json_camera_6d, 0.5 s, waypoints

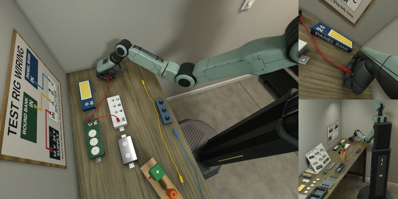R -261 -132 899, -5 46 89, -100 1 -6, 1, tips 23 41 128, 25 68 131, 8 54 76, -14 52 67. Base. Camera 738, 5 -49 -87
{"arm": {"position": [-0.261, -0.132, 0.899], "rotation": [0.040, 0.888, -0.459, -0.998, 0.012, -0.064], "gripper": 0.001, "thumb": [0.023, 0.041, 0.128], "index": [0.025, 0.068, 0.131], "middle": [0.008, 0.054, 0.076], "ring": [-0.014, 0.052, 0.067]}, "base": [0.000, 0.000, 0.000]}

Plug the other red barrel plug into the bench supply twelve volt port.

{"arm": {"position": [-0.262, -0.129, 0.906], "rotation": [0.040, 0.887, -0.460, -0.998, 0.012, -0.063], "gripper": 0.000, "thumb": [0.023, 0.048, 0.125], "index": [0.026, 0.059, 0.126], "middle": [0.008, 0.053, 0.077], "ring": [-0.014, 0.052, 0.067]}, "base": [0.000, 0.000, 0.000]}
